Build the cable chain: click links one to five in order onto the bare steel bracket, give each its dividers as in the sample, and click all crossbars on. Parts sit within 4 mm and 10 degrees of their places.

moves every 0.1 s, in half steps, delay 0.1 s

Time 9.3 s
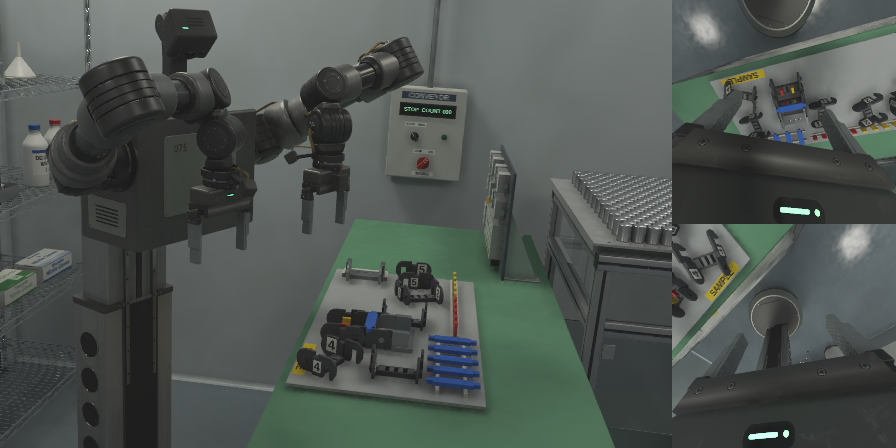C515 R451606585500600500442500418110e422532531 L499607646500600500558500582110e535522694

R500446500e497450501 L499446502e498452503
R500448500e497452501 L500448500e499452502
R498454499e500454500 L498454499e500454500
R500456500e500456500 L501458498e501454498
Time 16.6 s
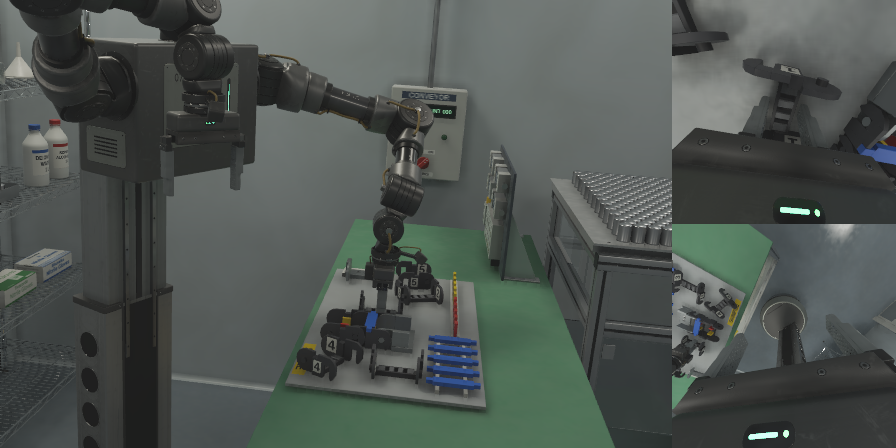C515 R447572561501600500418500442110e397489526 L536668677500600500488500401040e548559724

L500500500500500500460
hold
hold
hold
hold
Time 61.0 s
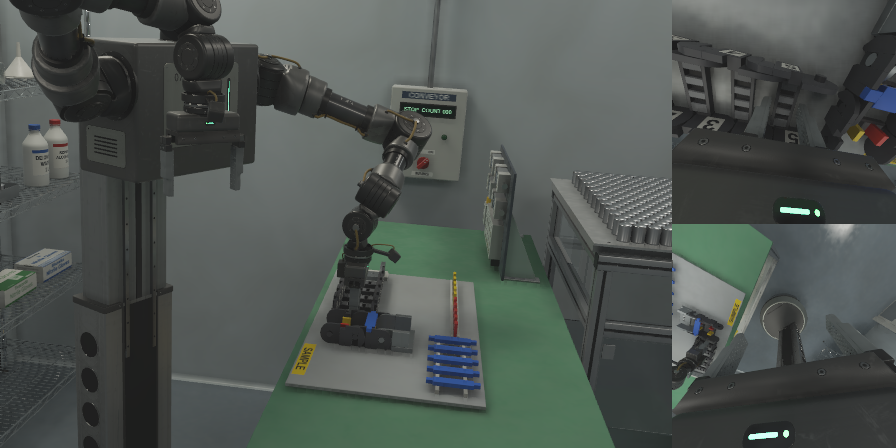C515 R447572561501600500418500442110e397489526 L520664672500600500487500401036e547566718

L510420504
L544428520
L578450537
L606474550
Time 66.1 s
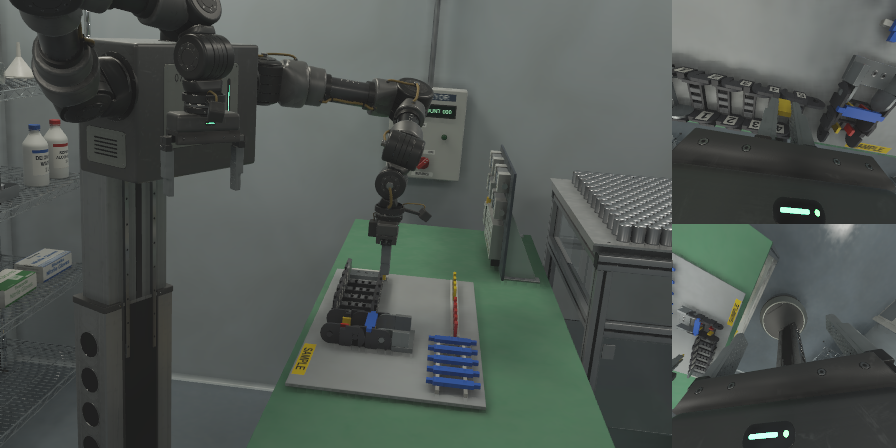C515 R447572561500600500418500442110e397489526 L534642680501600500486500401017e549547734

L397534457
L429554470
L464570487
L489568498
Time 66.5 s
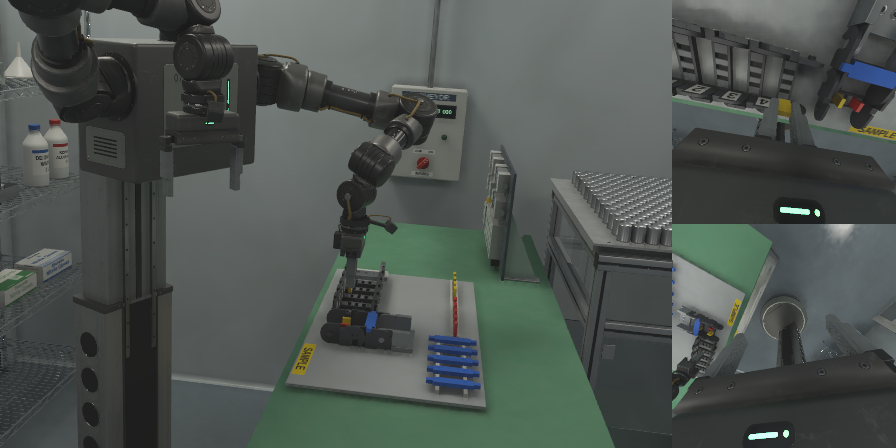C515 R447572560501600500418500442110e397489526 L516650672500600500486500401017e550555717

L501552503
L502530501
hold
L501502498
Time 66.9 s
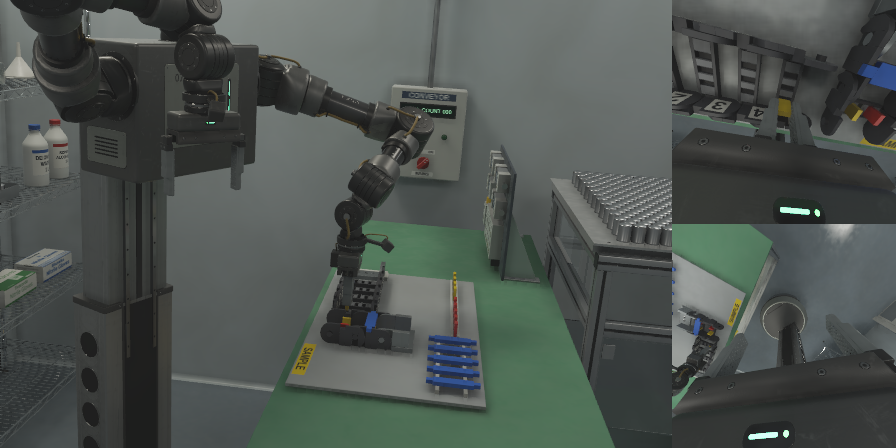C515 R448572561501600500418500442110e397489526 L515660673500600500486500401017e548563717

hold
L500500500
hold
hold
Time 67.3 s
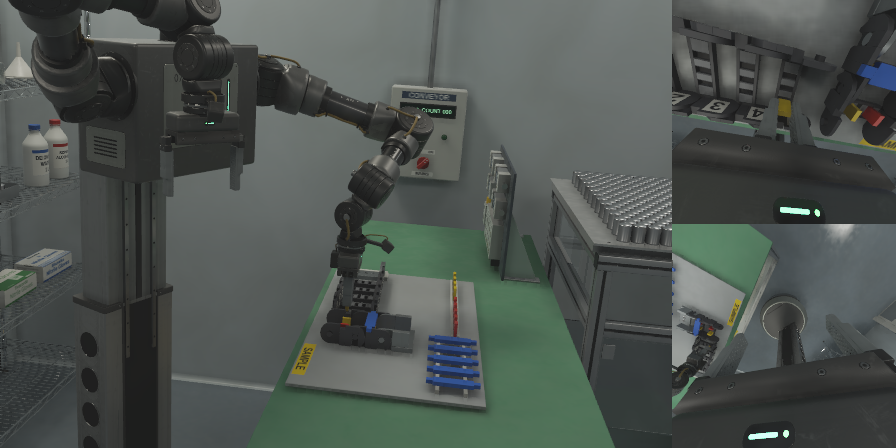C515 R447572561501600500418500442110e397489526 L515660672500600500486500401017e548564717

hold
hold
L500500500
L500504500
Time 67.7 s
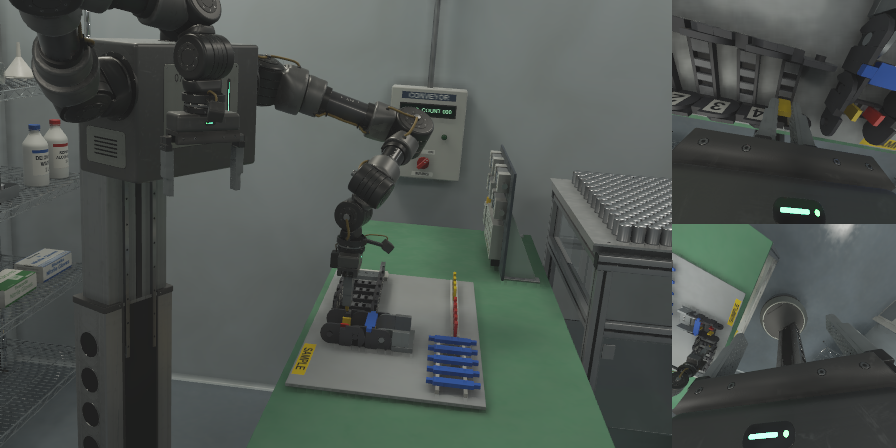C515 R447572561501600500418500442110e397489526 L515660672500600500486500401017e548564717

L500508500500498500500
L500510500
L500512500
L500512500
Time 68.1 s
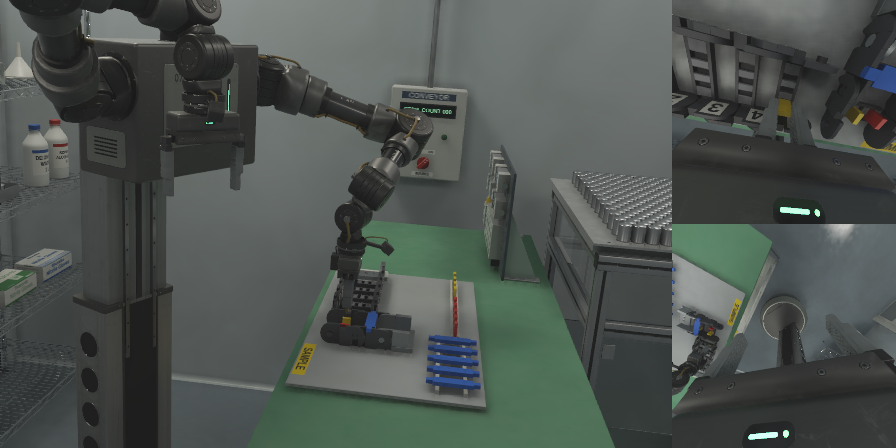C515 R447572561501600500418500442110e397489526 L516662672500600500487500401017e548565717

L500512500
hold
hold
hold
L500502500500500500513
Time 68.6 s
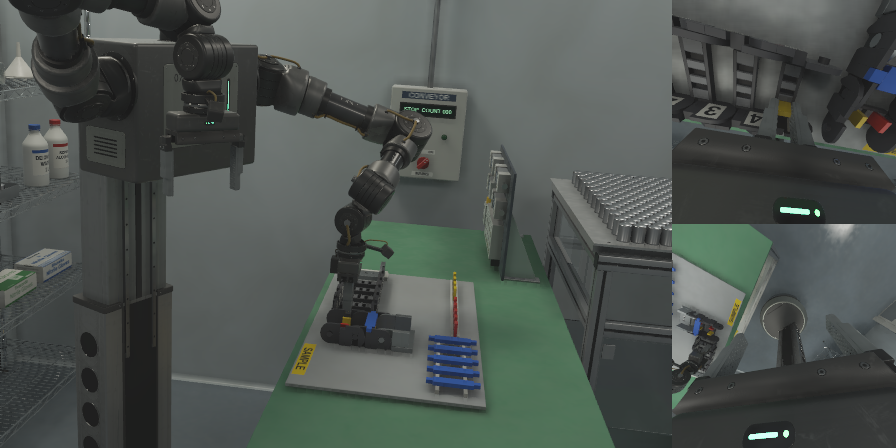C515 R447572561501600500418500442110e397489526 L516663672500600500487500401017e547566717

hold
hold
hold
hold
hold
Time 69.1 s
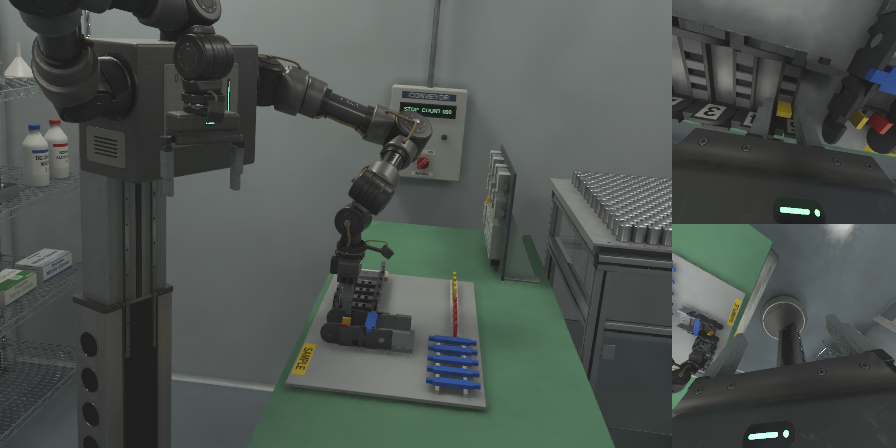C515 R447572561501600500418500442110e397489526 L516663672500600500487500401030e547566717

L497490501
L499470502
L507446497
L519428493
L545432485e513438499
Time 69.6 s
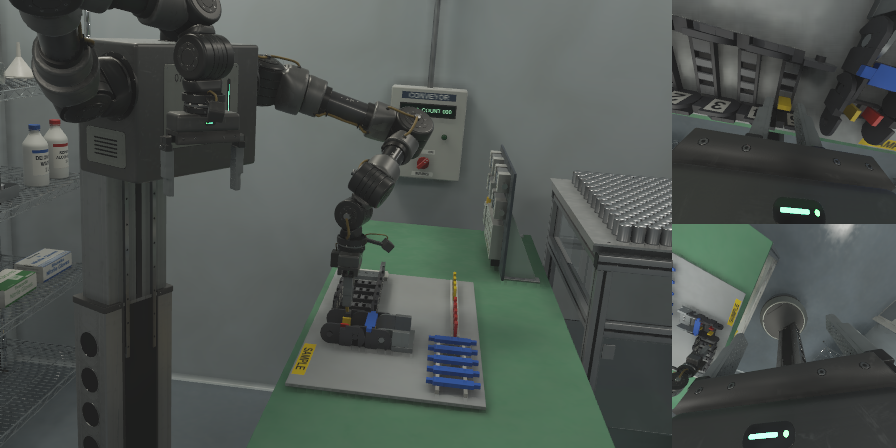C515 R447572561501600500418500442110e397489526 L516658672500600499487499401030e548562717

L581454473
L609480462502502501500
L623494459
L626498456
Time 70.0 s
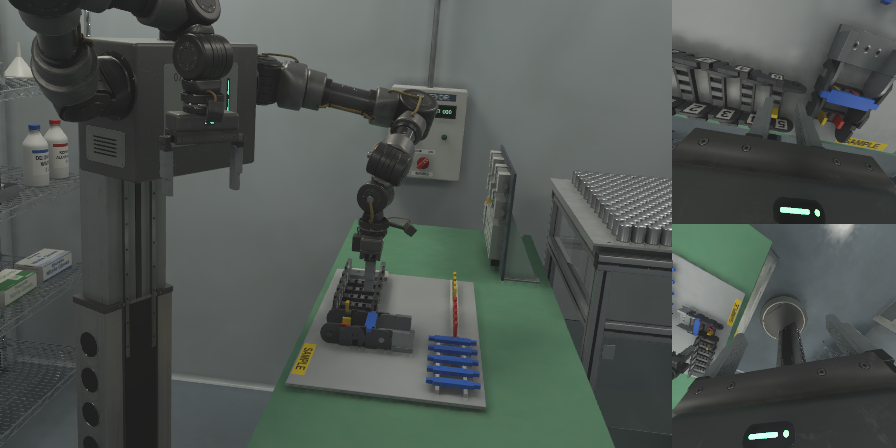C515 R447572561501600500418500442110e397489526 L530648667500600500487500401030e550552718

L626500456
L624500457e502488452
L618500458e500490439
L609508462499502497500
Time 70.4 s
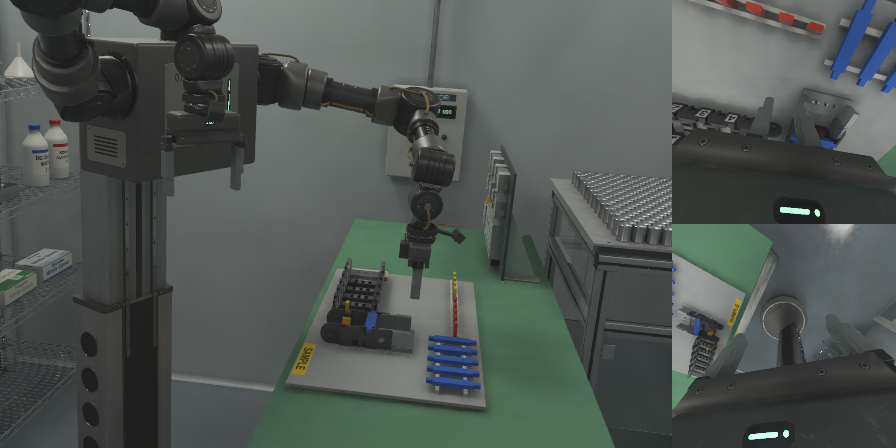C515 R447572561501600500418500442110e397489526 L556648658499600500486500401030e551550711

L591522467
L562536480
L532540490
L511534497
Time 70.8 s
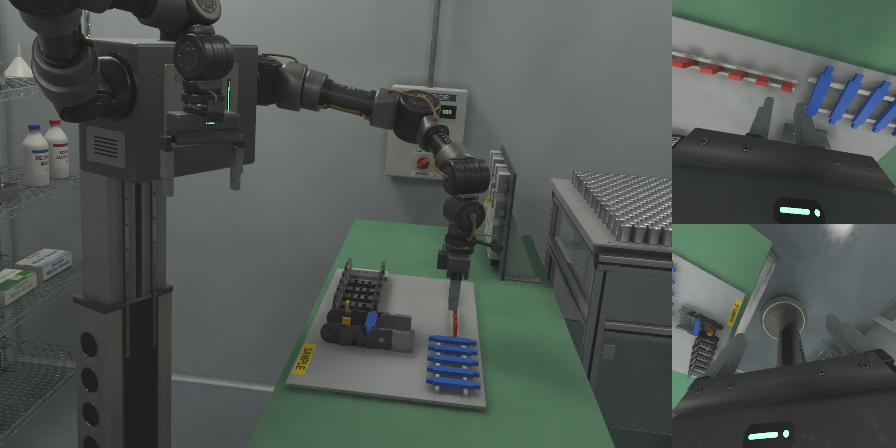C515 R447572561501600500418500442110e397489526 L575651651499600500485500401030e549552698

L502520501
hold
hold
hold
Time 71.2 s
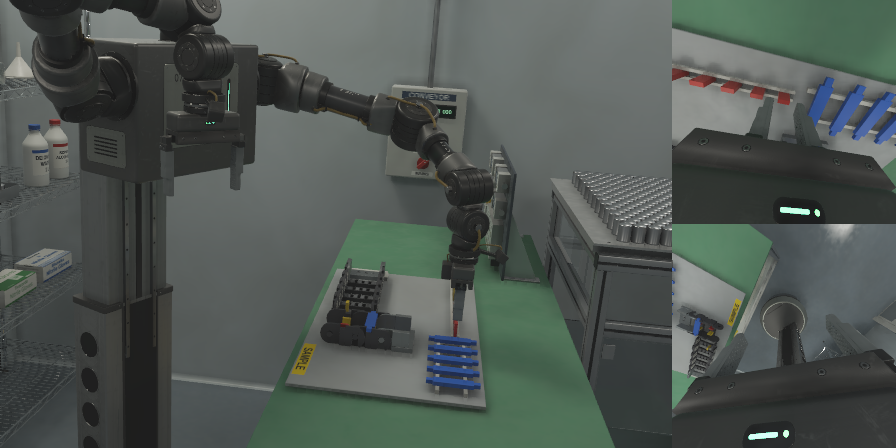C515 R447572561501600500418500442110e397489526 L576656651500600500485500401030e548555695

hold
L500518500
L500534500
L499540502
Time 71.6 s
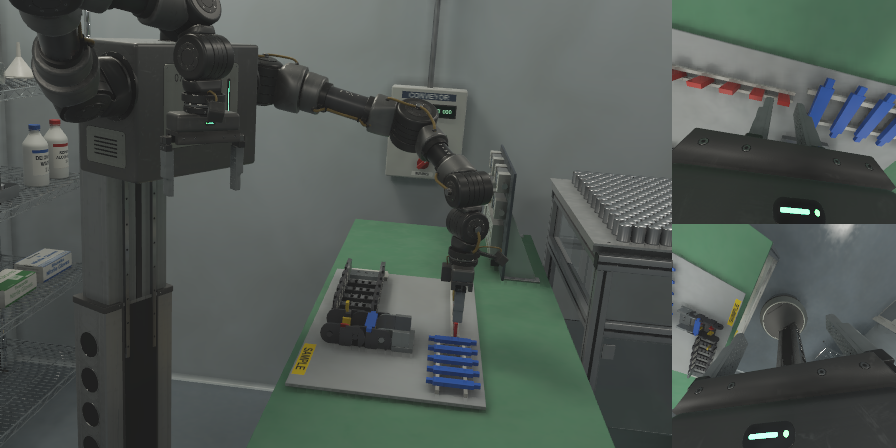C515 R447572561501600500418500442110e397489526 L576658651500600500485500401030e548556695

L501530498
L500518500
L500506500
hold
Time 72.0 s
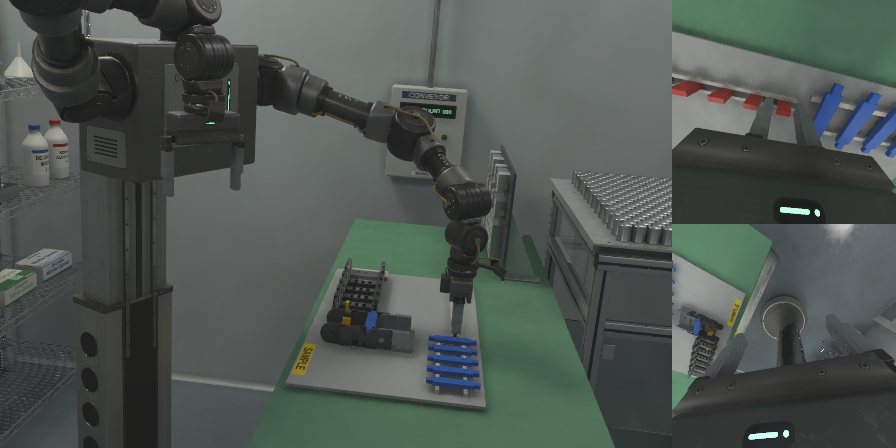C515 R447572561501600500418500442110e397489526 L576664651500600500485500401030e546561692

hold
L500500500500500500470
hold
hold
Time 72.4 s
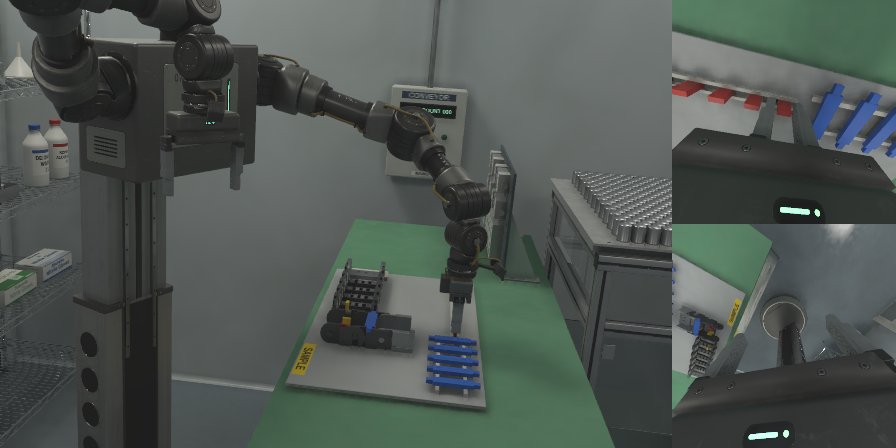C515 R447572561501600500418500442110e397489526 L576664651500600500485500401018e546561693

hold
L498496499
L500478500
L500456500
L500432500
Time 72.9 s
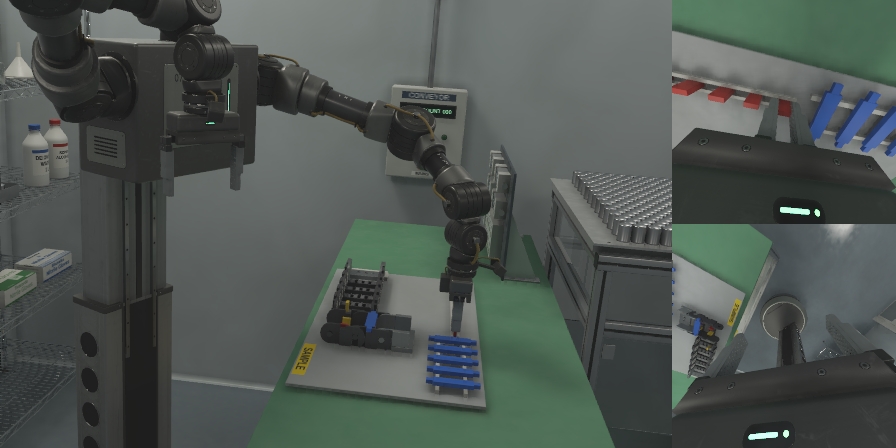C515 R447572561501600500418500442110e397489526 L576662651500600500485500401017e547560693

L493420503
L465420514
L432434526e514452568
L405460539
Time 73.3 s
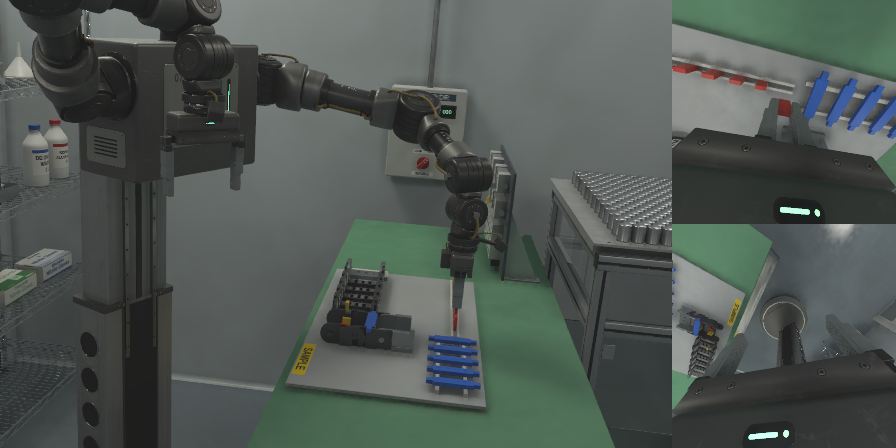C515 R447572561501600500418500442110e397489526 L574648651500600500486500401017e550550700

L390484544
L383498547501498503500
L383502544
L383504544e498508534
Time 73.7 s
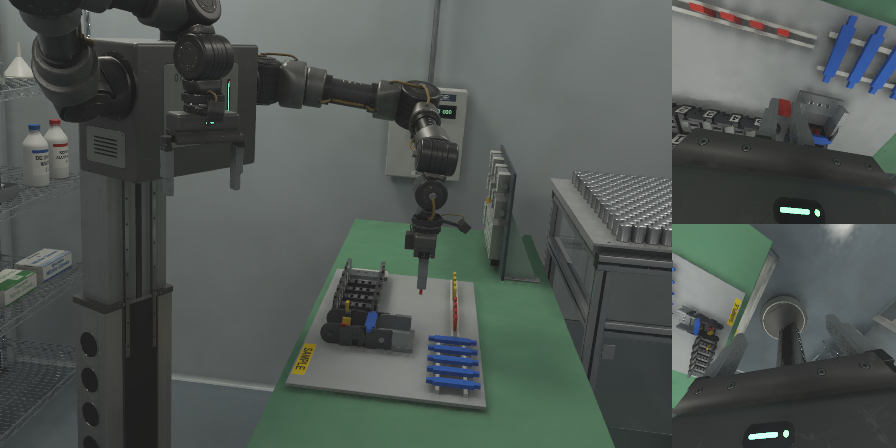C515 R447572561501600500418500442110e397489526 L553642660501600500486500401017e551547714

L385508541
L397528540
L419552532
L452566520
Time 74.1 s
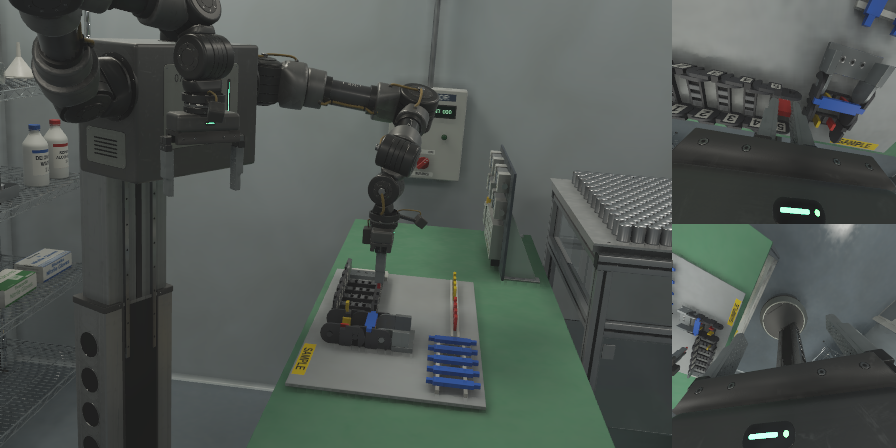C515 R447572561501600500418500442110e397489526 L531644669500600500486500401017e551550720

L481568507
L497556501
L501540498
L500520500
